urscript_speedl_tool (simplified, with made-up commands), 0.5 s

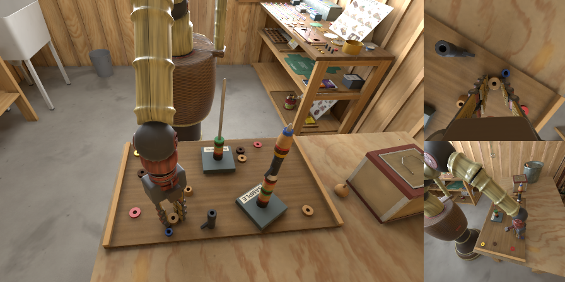R -85 588 308, 4 100 -5, -77 0 -64, 31. Camera 622, 3 69 72, 100 -4 0

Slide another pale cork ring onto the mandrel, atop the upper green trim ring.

speedl(in_tool([0.000, -0.012, -0.052, 0.00, 0.00, 0.00]), a=5)
rq_move(205)
